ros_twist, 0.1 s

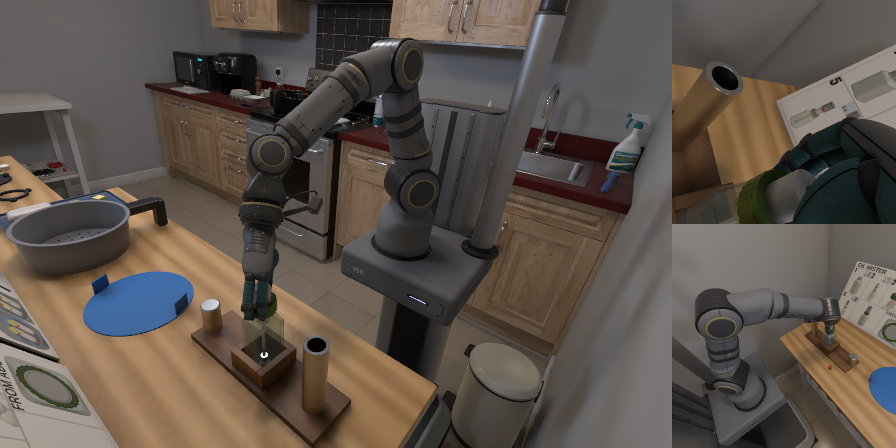R 498 -8 145, -1 0 -100, 83 56 -1, 37, tips 12 14 104, 18 64 105, 3 64 105. Base. Camera 770 317 500, -72 -53 -46, -62 78 7

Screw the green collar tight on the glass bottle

twist: {linear: {x: 0.002, y: -0.001, z: -0.005}, angular: {x: -0.03, y: 0.01, z: -1.43}}
gripper: {position: 0.022}
thumb: {thumb_x: 0.001, thumb_y: 0.033, thumb_z: -0.006}
index: {index_x: -0.002, index_y: -0.024, index_z: -0.005}
middle: {middle_x: 0.004, middle_y: -0.014, middle_z: -0.001}
cmd_vel: {linear: {x: 0.000, y: 0.000}, angular: {z: 0.00}}
